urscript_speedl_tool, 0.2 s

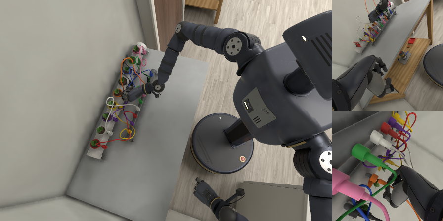R -309 965 461, -87 17 46, -46 0 -89, 0, tips 18 37 105, 19 53 107, 6 44 70, -10 40 63, -21 40 56. L 128 968 -62, 0 100 0, 67 0 -74, 11, tips 17 -28 107, 18 -65 108, 6 -43 74, -10 -40 66, -21 -39 60. Base. Camera 1106, -5 94 33, 100 5 0

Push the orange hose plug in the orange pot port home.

speedl(in_tool([0.033, -0.005, 0.008, 0.00, 0.00, 0.00]), a=5) # right
rq_move(255) # right
set_thumb([0.000, 0.000, 0.000]) # right
set_index([0.000, 0.000, 0.000]) # right
set_middle([0.000, 0.000, -0.005]) # right
set_ring([0.000, -0.002, -0.005]) # right
set_little([0.000, 0.000, 0.000]) # right
speedl(in_tool([0.000, 0.000, 0.000, 0.00, 0.00, 0.00]), a=5) # left
rq_move(225) # left
set_thumb([0.000, 0.000, 0.000]) # left
set_index([0.000, 0.000, 0.000]) # left
set_middle([0.000, 0.000, 0.000]) # left
set_ring([0.000, 0.000, 0.000]) # left
set_little([0.000, 0.000, 0.000]) # left
set_base([0.000, 0.000, 0.00])
